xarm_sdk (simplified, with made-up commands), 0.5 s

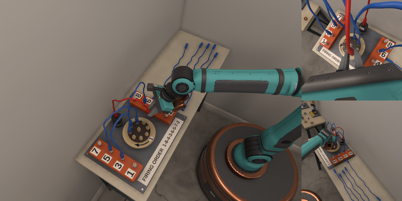R 689 76 214, 49 21 -85, 39 -92 0, 16. Camera 625 523 1014, 8 -53 -84, -98 -17 2
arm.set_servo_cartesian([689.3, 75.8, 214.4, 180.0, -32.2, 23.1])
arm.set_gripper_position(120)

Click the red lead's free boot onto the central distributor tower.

arm.set_servo_cartesian([725.2, 104.7, 139.9, 180.3, -39.6, 17.9])
arm.set_gripper_position(0)
